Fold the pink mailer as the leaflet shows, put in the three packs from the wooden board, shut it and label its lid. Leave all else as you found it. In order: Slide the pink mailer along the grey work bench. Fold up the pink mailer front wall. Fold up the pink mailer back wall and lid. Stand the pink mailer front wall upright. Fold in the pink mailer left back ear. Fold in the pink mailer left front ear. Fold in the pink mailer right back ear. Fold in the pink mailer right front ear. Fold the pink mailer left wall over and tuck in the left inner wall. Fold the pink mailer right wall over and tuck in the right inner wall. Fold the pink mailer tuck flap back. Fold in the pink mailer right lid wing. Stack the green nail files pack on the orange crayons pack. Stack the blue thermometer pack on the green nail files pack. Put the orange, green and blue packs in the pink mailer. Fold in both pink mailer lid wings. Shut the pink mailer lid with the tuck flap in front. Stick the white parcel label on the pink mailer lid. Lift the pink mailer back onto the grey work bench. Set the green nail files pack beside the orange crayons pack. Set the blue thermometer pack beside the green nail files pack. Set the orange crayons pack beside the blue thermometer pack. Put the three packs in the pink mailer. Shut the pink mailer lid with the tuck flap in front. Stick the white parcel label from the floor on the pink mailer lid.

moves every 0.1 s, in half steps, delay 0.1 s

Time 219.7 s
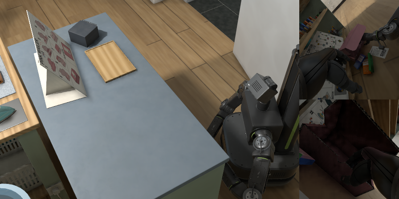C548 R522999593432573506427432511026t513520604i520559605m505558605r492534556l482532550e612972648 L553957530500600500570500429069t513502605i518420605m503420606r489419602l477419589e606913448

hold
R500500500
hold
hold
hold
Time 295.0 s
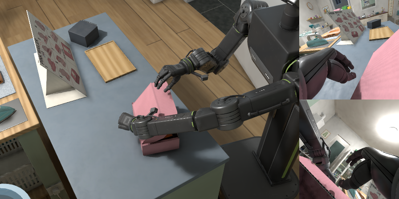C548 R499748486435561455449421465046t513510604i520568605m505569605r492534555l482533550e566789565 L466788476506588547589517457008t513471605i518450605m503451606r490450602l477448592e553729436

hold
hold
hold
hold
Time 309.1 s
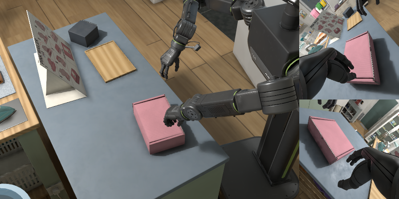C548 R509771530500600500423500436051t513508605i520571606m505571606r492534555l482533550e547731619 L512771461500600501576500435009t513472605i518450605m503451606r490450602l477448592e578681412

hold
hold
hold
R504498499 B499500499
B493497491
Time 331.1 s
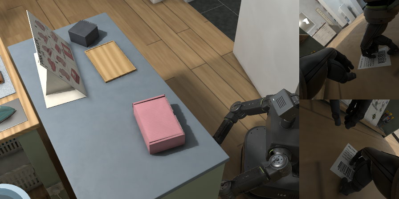C548 R556999579501600500405501531023t514512593i514559591m505537563r492534555l482533550e626956627 L538999562491595530528531409009t513472605i518450605m503451606r490450602l477448592e580935472

Rt502516494
Rt502516494
Rt502516495
Rt502516494
Rt502516495
hold
Rt502516496
hold
hold
Rt502516496
hold
Rt502516497
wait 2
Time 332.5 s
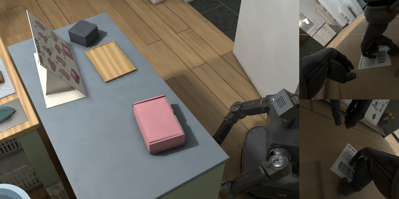C548 R556999578500600500405500531024t513511593i514559591m505537563r492534555l482533550e626956626 L538999562491595530528531409009t513472605i518450605m503451606r490450602l477448592e580935472

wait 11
Rt503517496
hold
hold
R491502504499500503500
Rt502518496
hold
hold
hold
hold
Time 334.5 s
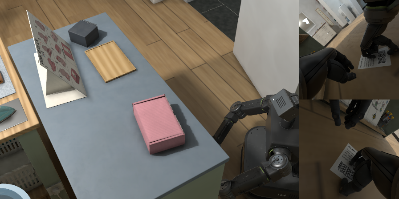C548 R556999579500600499405501531024t513511593i514559591m505537563r492534555l482533550e626956627 L538999562491595530528531409009t513472605i518450605m503451606r490450602l477448592e580935472

hold
hold
hold
hold
Rt503518496
hold
hold
hold
hold
hold
hold
hold
hold
hold
hold
Rt504518496
hold
hold
hold
hold
hold
hold
Rt504519496
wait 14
R491500504t505519496
hold
R491498504
hold
R491496504t504519496
hold
hold
R492496501
R492494501
hold
hold
hold
hold
hold
hold
hold
hold
hold
hold
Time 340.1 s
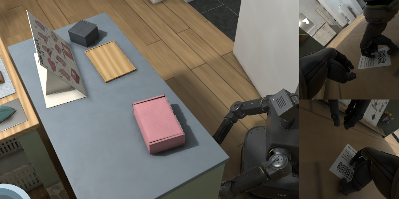C548 R556999579500600499405500531024t514511594i514559591m505537563r492534555l482533550e626956627 L538999562491595530528531409009t513472605i518450605m503451606r490450602l477448592e580935472

hold
hold
hold
Rt503519495
hold
hold
hold
hold
hold
hold
hold
hold
hold
hold
Rt503518496
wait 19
Rt503517496
hold
R493496503
hold
hold
hold
hold
R493494503
hold
hold
R493492503
hold
hold
R497496499t500502498
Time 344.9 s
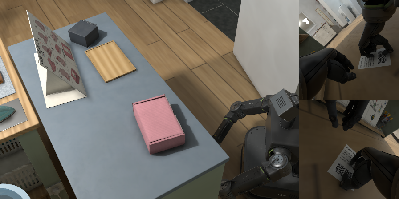C548 R555999579499600499405500531009t516526591i514559591m505537563r492534555l482533550e625955627 L538999562491595530528531409009t513472605i518450605m503451606r490450602l477448592e580935472

Rt498495500
Rt498494500
hold
Rt499498500
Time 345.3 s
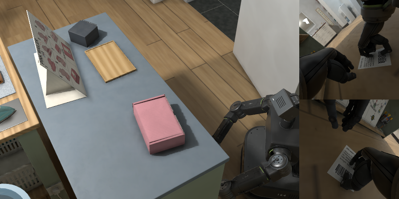C548 R555999579499600499405500531014t515521590i514559591m505537563r492534555l482533550e625955627 L538999562491595530528531409009t513472605i518450605m503451606r490450602l477448592e580935472

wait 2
R512500498505500507500t499495500i499505500
R521500494507500512500
R523502493506500515500
R519506493504500511500i500501500
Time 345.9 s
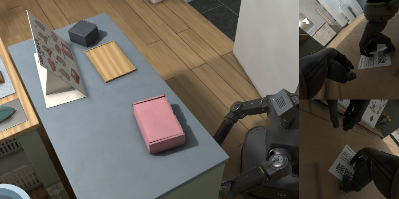C548 R557999578495600502405495531021t513516590i513563592m505537563r492534555l482533550e627957627 L538999562491595530528531409009t513472605i518450605m503451606r490450602l477448592e580935472

R509510496
R506510498
hold
hold
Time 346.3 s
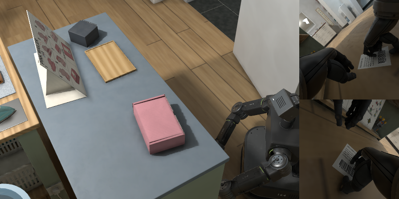C548 R558999578492600503405491531022t513515590i513564592m505537563r492534555l482533550e628958627 L538999562491595530528531409009t513472605i518450605m503451606r490450602l477448592e580935472

hold
R498500501t500497500i500502500
R496500501t498494501i499504500
R494498502499500498500t497493501
Rt498494501
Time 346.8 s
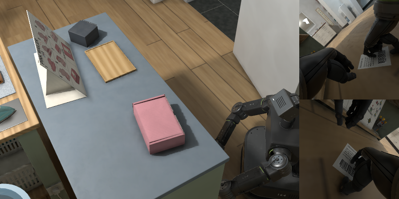C548 R558999578492600503405491531026t513513591i513566592m505537563r492534555l482533550e628958627 L538999562491595530528531409009t513472605i518450605m503451606r490450602l477448592e580935472

R496500501499500498500t499495500
R496500501t500496499
R496502501t501496499
hold
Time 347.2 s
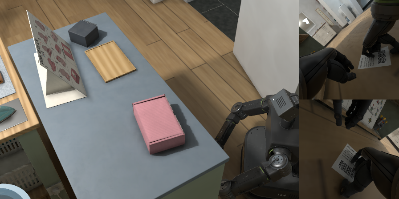C548 R557999578493600503405493531030t512509591i513568592m505537563r492534555l482533550e628957627 L538999562491595530528531409009t513472605i518450605m503451606r490450602l477448592e580935472

R499504503
Rt502499499
hold
R500504500500500500500t502500499
hold
Rt502500499
R498502501t502500499
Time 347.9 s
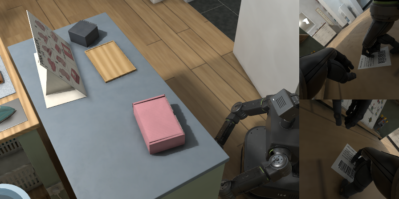C548 R557999578494600503405493531030t512509591i513568592m505537563r492534555l482533550e628957627 L538999562491595530528531409009t513472605i518450605m503451606r490450602l477448592e580935472

hold
R496500501t502501499
R494500502
R493500503
R492500501
R493500503
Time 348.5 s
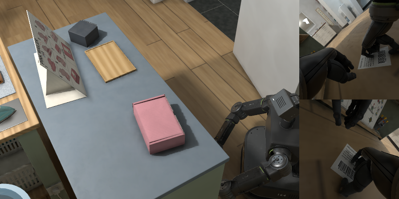C548 R556999579494600503405493531029t514511591i513568592m505537563r492534555l482533550e627957626 L538999562491595530528531409009t513472605i518450605m503451606r490450602l477448592e580935472

R493500503
R493500503
R493500503
R493500503t500500499
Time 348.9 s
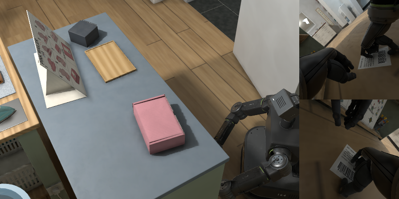C548 R555999579494600502405493531030t514510591i513568592m505537563r492534555l482533550e627957626 L538999562491595530528531409009t513472605i518450605m503451606r490450602l477448592e580935472

Rt500501499
Rt499502499
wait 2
R495500504t499503499
R493498505
hold
R493496503t499504499
hold
Rt499505498
hold
R493498505
hold
Rt499506497
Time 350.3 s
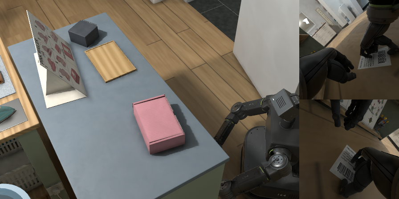C548 R555999579494600502405494531030t513509591i513568592m505537563r492534555l482533550e627957626 L538999562491595530528531409009t513472605i518450605m503451606r490450602l477448592e580935472

hold
R491496505
hold
Rt498506497
Rt498507496
hold
hold
R491494505
hold
Rt498507495
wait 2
R489492504
hold
R489490504
Rt497506495
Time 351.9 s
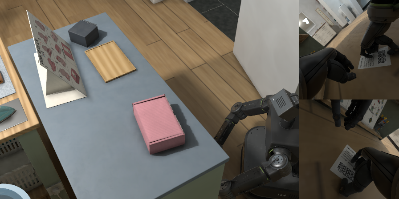C548 R556999579494600502405494531029t513511591i513568592m505537563r492534555l482533550e627957626 L538999562491595530528531409009t513472605i518450605m503451606r490450602l477448592e580935472

Rt497506494
R490492506
hold
hold
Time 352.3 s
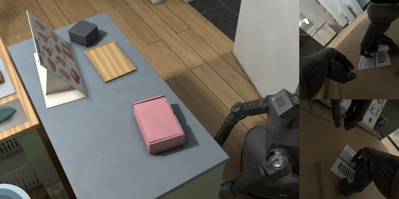C548 R556999578494600502405494531029t513511591i513568592m505537563r492534555l482533550e627957626 L538999562491595530528531409009t513472605i518450605m503451606r490450602l477448592e580935472

hold
R490490506t498505495
hold
hold
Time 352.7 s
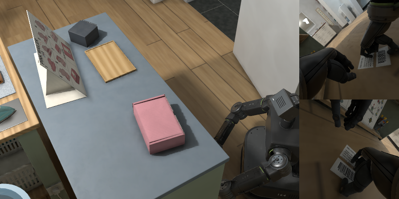C548 R556999579494600502405493531029t513511591i513568592m505537563r492534555l482533550e627957626 L538999562491595530528531409009t513472605i518450605m503451606r490450602l477448592e580935472

hold
hold
hold
hold
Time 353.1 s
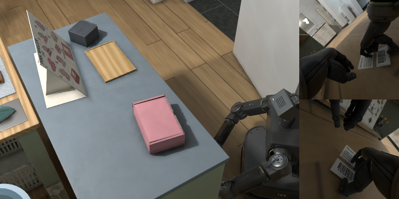C548 R556999579494600502405493531029t513511591i513568592m505537563r492534555l482533550e627957627 L538999562491595530528531409009t513472605i518450605m503451606r490450602l477448592e580935472

R490490506
Rt497504496
hold
R489490504
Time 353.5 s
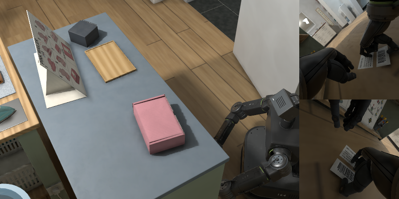C548 R556999579494600502405493531029t513511591i513568592m505537563r492534555l482533550e627957627 L538999562491595530528531409009t513472605i518450605m503451606r490450602l477448592e580935472

hold
R491492505
R491494505e493492503
hold
